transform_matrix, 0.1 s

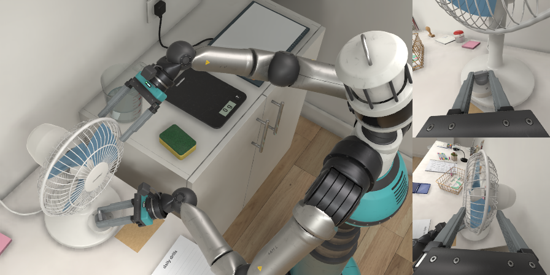R 536 287 261, 24 82 -51, 97 -19 15, 69. L 512 393 -7, 74 57 -35, 61 -79 0, 31. Camera -64 866 1328, 30 -51 -80, -82 -57 6
right matrix: -0.021 0.970 0.241 0.536 0.534 -0.193 0.823 0.287 0.845 0.146 -0.514 0.261; gripper: 0.069
left matrix: 0.278 0.610 0.742 0.512 0.213 -0.793 0.572 0.393 0.937 -0.001 -0.350 -0.007; gripper: 0.031

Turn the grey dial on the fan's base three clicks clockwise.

right matrix: -0.021 0.970 0.242 0.535 0.533 -0.194 0.823 0.288 0.846 0.146 -0.513 0.261; gripper: 0.067
left matrix: 0.319 0.471 0.822 0.512 0.168 -0.882 0.440 0.394 0.933 -0.002 -0.361 -0.010; gripper: 0.028
